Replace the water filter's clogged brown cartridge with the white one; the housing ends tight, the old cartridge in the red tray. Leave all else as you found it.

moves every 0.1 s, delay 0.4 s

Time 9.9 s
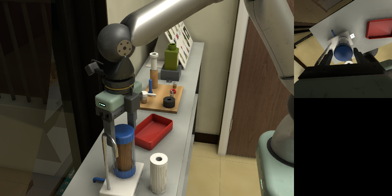C530 R484606387499600500564501577068e561522427

R500500500500554500500
R500500500500554500500
R501500500500553500500
R500501500499554500500
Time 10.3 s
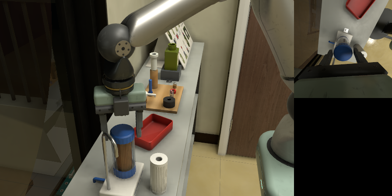C530 R484606387500600500600500505068e564521422

R500500500499554500500
R500500500500553500500
R500500500500554500500
R500500500500554500500
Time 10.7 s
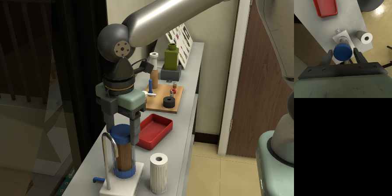C530 R484607387500600500572500431068e565520417

R500500500500553500500
R500500500500553500500
R500500500499554500500
R500500500499554500500
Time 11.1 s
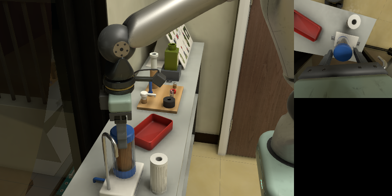C530 R484607387499600500498500400068e566519413

R500501500500553500500
R500501500500554500500
R500500500500554500500
R500500500500554500500
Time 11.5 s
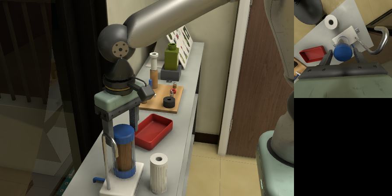C530 R484607387499600500426499433068e567519409

R500500500500553500500
R500500500499553500500e501501496
R500500500499554500500
R500500500500550500500
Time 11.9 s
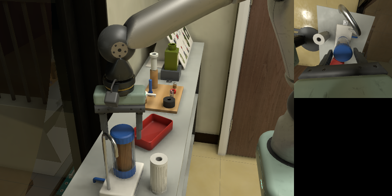C530 R484607387499600500400499509068e568519405

R500500499500531500500
hold
hold
R500500500500500500460
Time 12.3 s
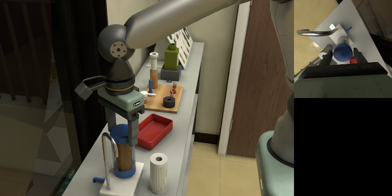C530 R484607387500600499438500579068e569519403

R500500500500500500460
R500500500500500500460
R500500500500500500490
R500500500500498500490
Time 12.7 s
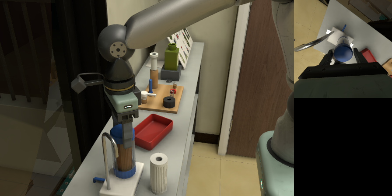C530 R484607387500600500462500592068e569519402

R500500500500488500490
R500500500500476500500
R500500500501462500500
R500500500501451500500
